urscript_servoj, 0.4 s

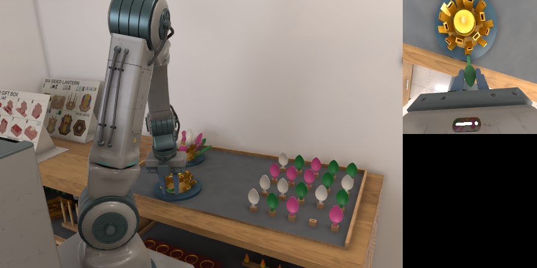R joints 41 14 60 141 -27 26 -163, 382 88 65, 13 5 -99, 41 -91 1, 26. Torso joints 462. Base. Camera -364 -496 568, 80 50 -33, 51 -86 -5
servoj([0.7183, 0.2440, 1.0540, 2.4582, -0.4657, 0.4619, -2.8441])
rq_move(194)
set_torso([0.462])
set_base([0.000, 0.000, 0.0000])

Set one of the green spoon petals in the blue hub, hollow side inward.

servoj([0.6543, 0.3001, 1.0120, 2.4272, -0.5658, 0.4725, -2.7315])
rq_move(201)
set_base([0.000, 0.000, -0.0002])
